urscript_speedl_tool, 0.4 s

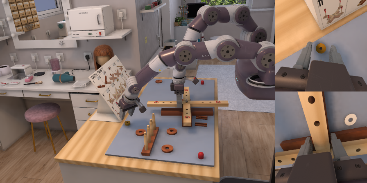R 177 628 1253, 0 100 0, 16 0 99, 47. L -114 632 1167, -27 89 38, 82 0 57, 45. Base. Camera 703, -3 40 92, 100 8 0

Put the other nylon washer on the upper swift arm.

speedl(in_tool([0.001, 0.002, -0.033, 0.00, 0.00, 0.00]), a=5) # right
rq_move(127) # right
speedl(in_tool([0.000, 0.000, 0.000, 0.00, 0.00, 0.00]), a=5) # left
rq_move(134) # left
set_base([0.000, 0.000, 0.000])
